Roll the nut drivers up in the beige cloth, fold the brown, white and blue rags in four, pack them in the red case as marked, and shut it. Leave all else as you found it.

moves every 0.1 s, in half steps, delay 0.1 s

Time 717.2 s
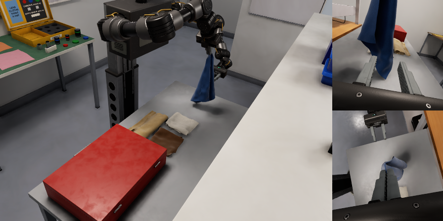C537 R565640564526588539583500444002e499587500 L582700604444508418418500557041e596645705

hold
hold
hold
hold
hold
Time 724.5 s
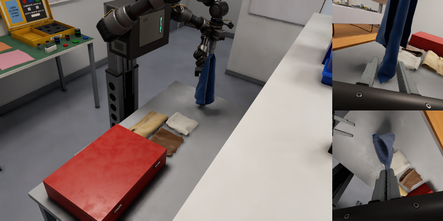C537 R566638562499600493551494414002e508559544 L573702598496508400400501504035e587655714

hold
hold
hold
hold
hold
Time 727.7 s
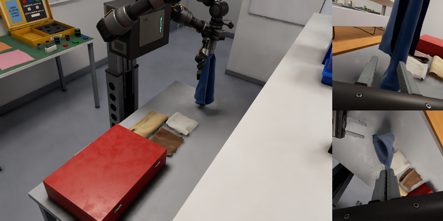C537 R566638562499600493551494414002e508559544 L576701586500507400400500500038e589660705

L508496464500498500500
L506498475500496500500
L503500488
L502500496
hold
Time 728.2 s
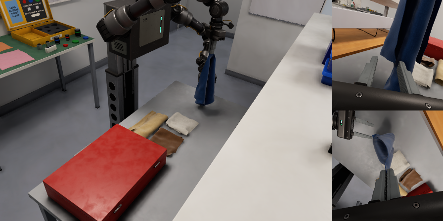C537 R566638562499600493551494414002e508559544 L578701578502507400400500498038e590663699

hold
hold
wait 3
L498498494
L499498486
L499498478
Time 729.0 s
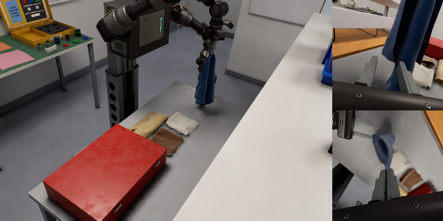C537 R566638562499600493551494414002e508559544 L578701577502507400400500498038e590663698

L499500476
L500500473500502500500
L500498470
L501498472
L499500476
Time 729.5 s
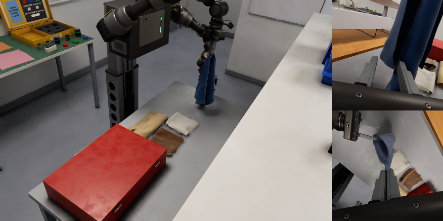C537 R566638562499600493551494414002e508559544 L578701571501507400400500499038e591665693

L500500480
L499500486e505500484
hold
hold
hold
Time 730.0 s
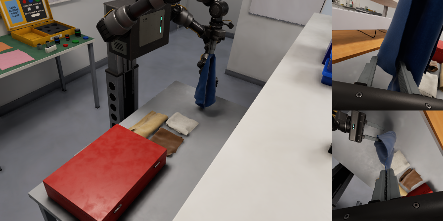C537 R566638562499600493551494414002e508559544 L578701567501507400400500499038e592666689

hold
hold
hold
hold
hold
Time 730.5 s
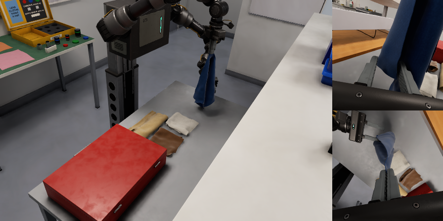C537 R566638562499600493551494414002e508559544 L578701567501507400400500498038e592666689

hold
hold
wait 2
L499500498500500500495
hold
hold
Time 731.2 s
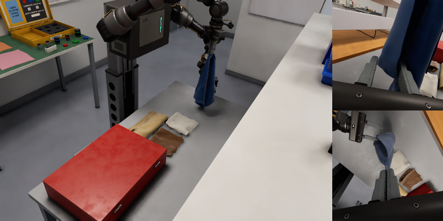C537 R566638562499600493551494414002e508559544 L578701567501507400400500499038e592666689

hold
L498500501500500500493
hold
L498500501500500500493
L498502501
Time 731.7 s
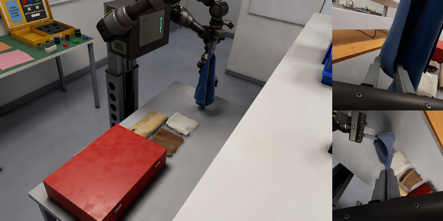C537 R566638562499600493551494414002e508559544 L578701567501507400400500498026e591666689

L497502502500500500494
hold
L497500502
hold
L498500501500500500494
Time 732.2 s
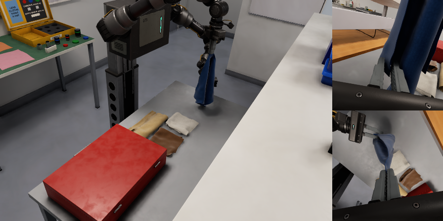C537 R566638562499600493551494414002e508559544 L577701567502507400400500498013e591666689

hold
L500502500500500500503
hold
L497500500500500500495
hold
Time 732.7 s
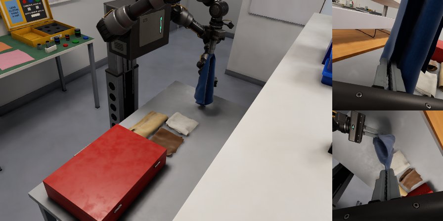C537 R566638562499600493551494414002e508559544 L577701567502507400400500498006e591666689

hold
L500500500
hold
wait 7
R499498498503496498500 L503496510507506500500
R497498500508492497500 L507490520514512499500
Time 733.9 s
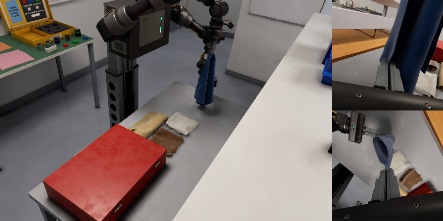C537 R566638562499600493551494414002e508559544 L577701567502507400400500498002e591666689

R497496500509490496500 L513484528518516497500
R497496500509490496500 L512482533520518497500
R496496501508490494500 L516478538520516497500
R494496499508490494500 L518476541519516498500
R493496500509490496500 L516476541519516498500
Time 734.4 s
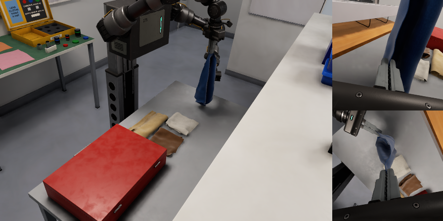C537 R566638562504600500559498419002e506559537 L580697575489523403401501512002e596652696

R494498499508490497500 L513476538519518498500
R494500499506492495500 L512476533519516496500
R496500501506492495500 L511478532521512494500
R496498501505492496500 L511476532521512494500
R493498500505492496500 L511476532518512494500
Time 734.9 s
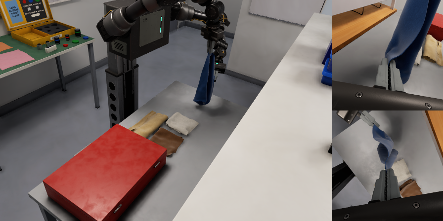C537 R565637562507600507565500424002e503559530 L584691585478540411403501524002e599637703

R493500500504492495500 L511474532518512494500
R494500502505492494500 L508474531518512494500e503454508
R494500502505490496500 L507474530520512493500e503452508
R493500500505492496500 L506474528520512493500e504456502
R491500502505492496500 L506474528518512494500
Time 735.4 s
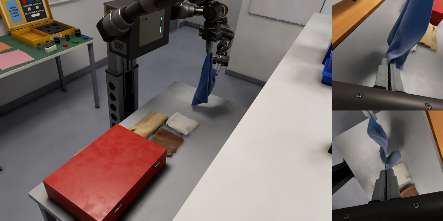C537 R563637562510599511571501429002e500559524 L586685593472555421406502534002e599626707

R492498503506492495500 L506474528518512494500
R492498503506490495500 L504476529518512494500
R492500503504492495500 L503476528520512493500
R490502503504492495500 L503476528520510493500
R488504504505492496500 L503476528520510490500
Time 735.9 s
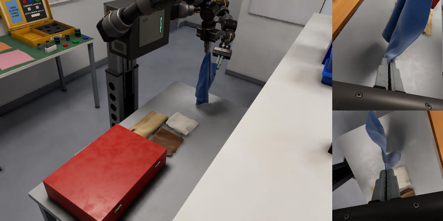C537 R561637563514598516575500434002e498560519 L588678600469568434410501543002e600617707

R488508504505492496500e490502480 L503476530520510490500
R488512504505494496500 L500476530520508490500
R485518506505494496500 L500476530522508489500
R484520509505492496500 L497478530520508487500
R486520508505492496500 L499476528519508488500
